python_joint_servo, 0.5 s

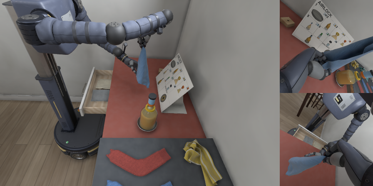R joints 91 1 -80 42 120 -111 -122, 545 16 1157, 3 17 -99, -98 18 0, 0, tips 13 45 125, 22 53 126, 4 52 127, -13 47 122, -28 49 109. L joints 13 32 -46 108 3 -29 125, 518 19 961, 30 -92 -26, -88 -37 30, 16, tips 15 -31 124, 21 -63 126, 4 -63 125, -13 -63 121, -28 -66 109. Torso joints 809. Base. Camera 492 -847 1572, 5 73 -69, 100 1 8
right.servo_j([1.580, 0.010, -1.395, 0.737, 2.088, -1.944, -2.137])
right.gripper.move(0.000)
right.move_thumb(0.013, 0.045, 0.125)
right.move_index(0.022, 0.053, 0.126)
right.move_middle(0.004, 0.052, 0.127)
right.move_ring(-0.013, 0.047, 0.122)
right.move_little(-0.028, 0.049, 0.109)
left.servo_j([0.219, 0.551, -0.799, 1.882, 0.054, -0.507, 2.190])
left.gripper.move(0.016)
left.move_thumb(0.015, -0.031, 0.124)
left.move_index(0.021, -0.063, 0.126)
left.move_middle(0.004, -0.063, 0.125)
left.move_ring(-0.013, -0.063, 0.121)
left.move_little(-0.028, -0.066, 0.109)
torso.move(0.809)
base.move(0.000, 0.000, 0.000)

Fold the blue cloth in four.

right.move_thumb(0.017, 0.063, 0.119)
right.move_index(0.021, 0.044, 0.122)
right.move_middle(0.005, 0.045, 0.123)
right.move_ring(-0.013, 0.048, 0.121)
left.gripper.move(0.006)
left.move_thumb(0.015, -0.036, 0.124)
left.move_index(0.021, -0.057, 0.126)
left.move_middle(0.004, -0.058, 0.125)
left.move_ring(-0.013, -0.059, 0.121)
left.move_little(-0.028, -0.059, 0.109)
